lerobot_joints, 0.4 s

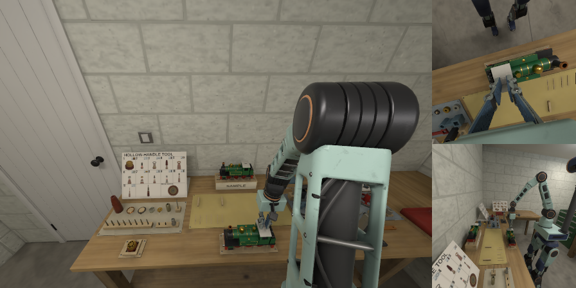R joints 10 20 -5 127 3 33 -17, 394 -92 146, 1 0 -100, 0 100 0, 15. Torso joints 453. Base. Camera 11 132 761, 88 -3 -48, -3 -100 0
{"j1.pos": 9.8, "j2.pos": 19.7, "j3.pos": -5.1, "j4.pos": 126.9, "j5.pos": 3.3, "j6.pos": 33.2, "j7.pos": -17.2, "grip.pos": 11, "t1.pos": 452.9, "forward.pos": 0.0, "left.pos": 0.0, "turn_left.pos": 0.0}

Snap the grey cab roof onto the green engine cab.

{"j1.pos": 9.8, "j2.pos": 21.6, "j3.pos": -4.9, "j4.pos": 126.8, "j5.pos": 3.4, "j6.pos": 31.7, "j7.pos": -17.1, "grip.pos": 5, "t1.pos": 452.4, "forward.pos": 0.1, "left.pos": 0.1, "turn_left.pos": 0.0}
